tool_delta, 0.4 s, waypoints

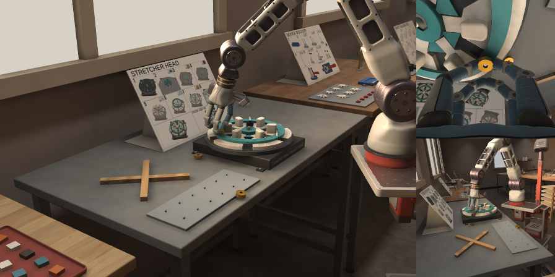R 16 491 1468, -22 97 12, -49 0 -87, 20, tips 18 -18 146, 18 18 146, -18 5 141, -18 -5 141. Base. Camera 584, -1 34 94, 100 2 0

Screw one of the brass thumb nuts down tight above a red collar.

R500497500506500524486t500526487i500464480m500479487r500521487 B500500500
